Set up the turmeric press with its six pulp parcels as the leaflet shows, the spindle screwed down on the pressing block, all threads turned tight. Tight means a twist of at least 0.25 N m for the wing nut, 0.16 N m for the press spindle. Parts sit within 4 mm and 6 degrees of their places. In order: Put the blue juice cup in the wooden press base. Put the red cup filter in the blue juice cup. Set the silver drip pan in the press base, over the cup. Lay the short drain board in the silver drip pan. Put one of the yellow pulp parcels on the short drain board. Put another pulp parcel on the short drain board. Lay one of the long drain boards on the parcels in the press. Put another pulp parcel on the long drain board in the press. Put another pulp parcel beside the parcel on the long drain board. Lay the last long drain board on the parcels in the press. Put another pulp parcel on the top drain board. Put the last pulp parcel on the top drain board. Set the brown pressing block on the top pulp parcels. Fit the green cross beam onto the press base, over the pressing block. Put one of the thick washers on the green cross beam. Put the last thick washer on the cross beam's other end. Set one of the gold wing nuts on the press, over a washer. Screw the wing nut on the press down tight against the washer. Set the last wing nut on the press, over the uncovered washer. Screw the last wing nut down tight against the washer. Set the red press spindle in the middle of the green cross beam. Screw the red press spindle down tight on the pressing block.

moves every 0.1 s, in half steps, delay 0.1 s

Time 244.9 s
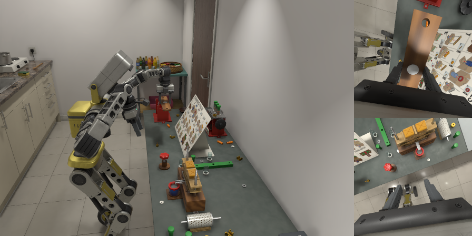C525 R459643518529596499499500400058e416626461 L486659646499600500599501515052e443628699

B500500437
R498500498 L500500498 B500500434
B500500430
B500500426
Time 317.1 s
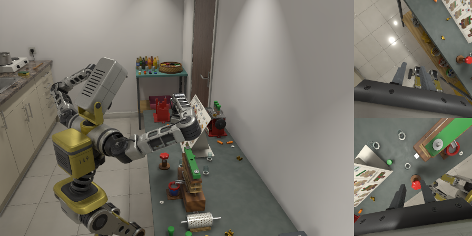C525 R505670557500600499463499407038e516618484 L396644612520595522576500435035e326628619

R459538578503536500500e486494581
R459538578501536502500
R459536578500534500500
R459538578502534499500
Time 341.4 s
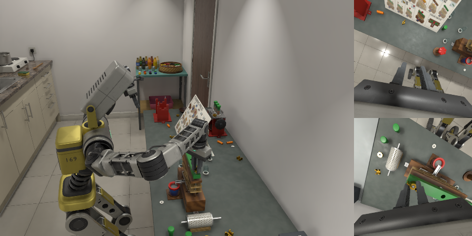C525 R526670481500600500428500569018e484620423 L446644600528595509533500406035e389628640

hold
hold
hold
R499500497500504500526
hold
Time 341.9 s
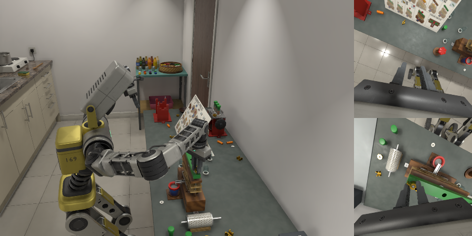C525 R526670481500600500430500571033e484620422 L446644600528595509533500406035e389628640

hold
R501500503498502499500
hold
R500500500
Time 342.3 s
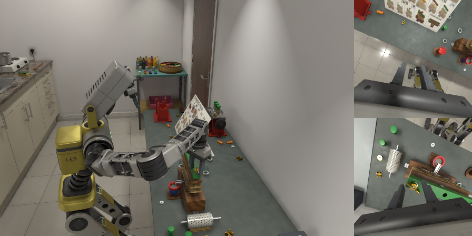C525 R526670481500600500431500572044e484620423 L446644599528595510533500406035e389628640

hold
hold
R500480500 L504506506500492500503
R500460500500498500500 L509512510499484502500
R494458498500490500500 L516518516499476502500
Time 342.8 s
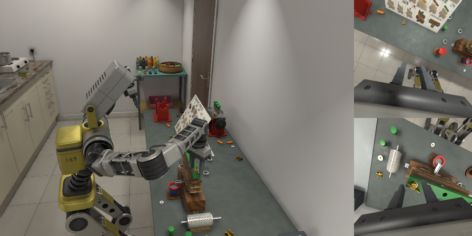C525 R526668481500600500431500573044e484619423 L446644600528595510535500406038e389628640

R491468497499482502500 L522522522499470504500
R487480495497474503500 L524526523497466503500
R484488497497468503500 L524526523497464501500
R482492496497464501500e495494496 L522526522499464504500
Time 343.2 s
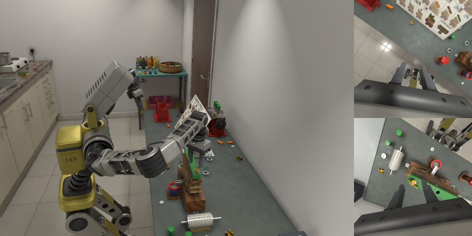C525 R524661480499600498420500561044e483617423 L451650605522596515558499418038e392629641

R483492494497464501500e493492495 L522526522499466504500
R483492494495464502500 L524526523497466501500
R481492493495464502500 L524526523497464501500
R483492494497464501500 L524526523497464501500
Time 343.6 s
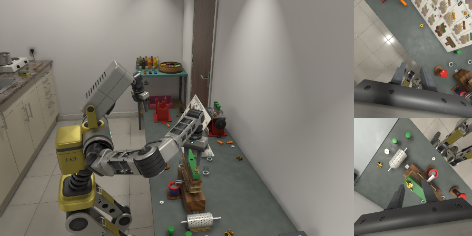C525 R520659479498600495407500536044e482616422 L456656610515597518578500437038e396630641

R483492494497466501500 L522526522497464501500
R483492494496466501500 L522526522496466501500
R483492494496464501500 L524526523495466502500e513498498
R483490494496464501500 L524526523497464501500
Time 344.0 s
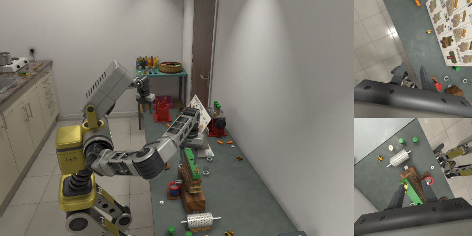C525 R517657478499600493401500513044e481617421 L461661614510598519590499457038e398631641

R483490494496464501500 L523524520497464501500
R484492497496466501500 L523526520496466501500
R485492495496466501500 L524528521496466499500
R485492495496464499500 L524526521496464499500
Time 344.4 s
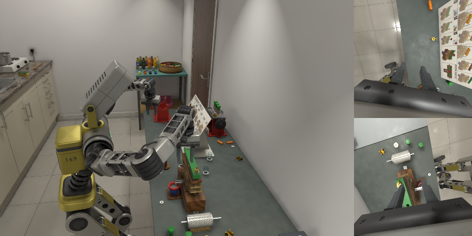C525 R512655477502599489402500482044e480617419 L467667620502598518599500487038e403632640

R483492494496464499500e490496492 L523526520496464501500
R485490495496464499500 L523526520496466501500
R484490497496464499500 L524526521496466499500
R484492497496466499500 L524526521499464497500
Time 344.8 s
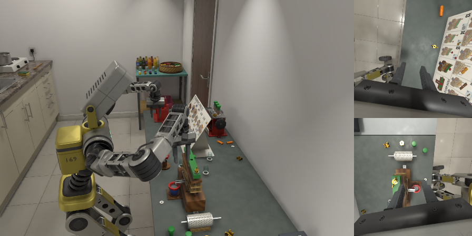C525 R509653476506599487409500458044e479616418 L471673624498599515599500511038e406633640

R485492495496466499500 L524526521498464499500
R485492495496464499500 L524526521496466499500
R485492495497464497500 L525526519496466499500e514500496
R484492497497466497500 L525526519497464497500
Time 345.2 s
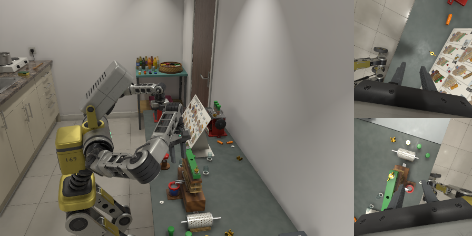C525 R506651475511599487424500435044e477617416 L477679629495599512593500538038e410634639

R484490497499466497500 L525524519497464497500
R484492497498464499500 L524526521497466497500
R484492497497464497500 L524526521497466497500
R484492497497464497500 L524526521497464497500
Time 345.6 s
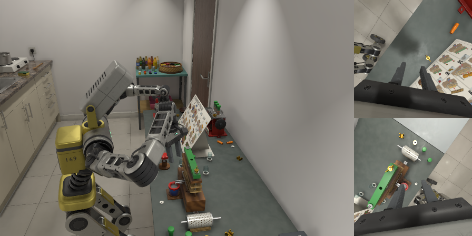C525 R502649474517598489448500415044e475619413 L483685634494600507577500564038e415636638

R484490497499464497500e486502487 L526526522497464497500
R484490497499466497500 L527526520499466497500
R484492497499466497500 L527526520499466496500
R484492499499464497500 L526526522499464496500
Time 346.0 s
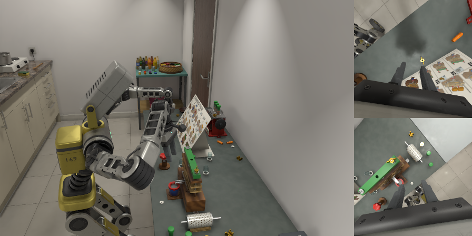C525 R499647473522597493469500405044e473619411 L488690638494600503559501581038e419638637

R484492499499464496500 L524526521499464496500
R484492499499464496500 L523528519499466496500
R484492497501466496500 L521530518499466496500
R484492497501466496500 L517532512499464496500
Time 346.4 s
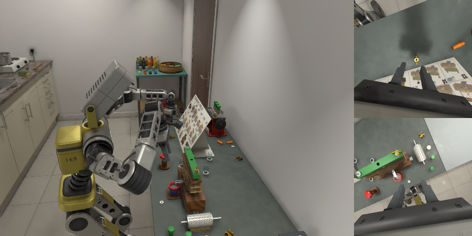C525 R495645473526596500500500400044e470622407 L494697643497600501531500595038e425641634

R484490499499466497500 L512534508499466496500
R485492499499468497500 L507534505499472496500
R487494500501472498500 L502534501499476497500
R490496499501480498500 L500530500
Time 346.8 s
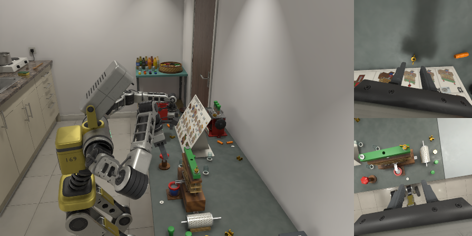C525 R491643472528596507525500403044e468625405 L497705645500600500508500600038e425645634

R494496498501490498500 L500526500501496498500
R498498499500496500500 L500516500
L500504500500500500500
hold
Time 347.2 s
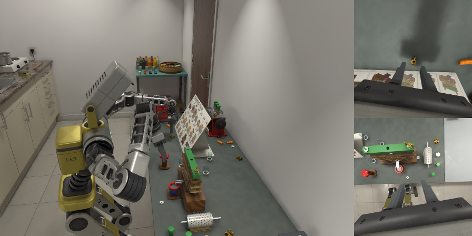C525 R490643472528595509533500406044e468625404 L497709645500600500503500600038e425646634

hold
hold
L503520503
L508540507
L507550505
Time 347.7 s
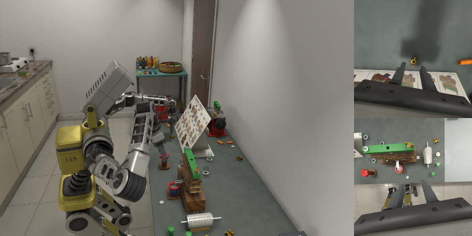C525 R490643472528596509533500405044e468625404 L497712645500600500504500600038e427648633

L506548502
L501540503
L500528500
L500514500
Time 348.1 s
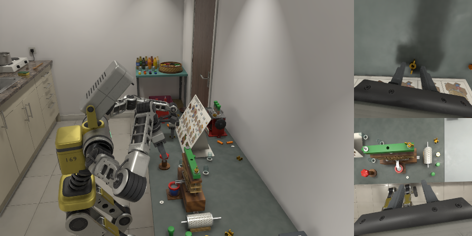C525 R490643472528596509533500405044e468625404 L498721646500600500504500600038e428652632

hold
hold
L500500500500500500495
Le504492499
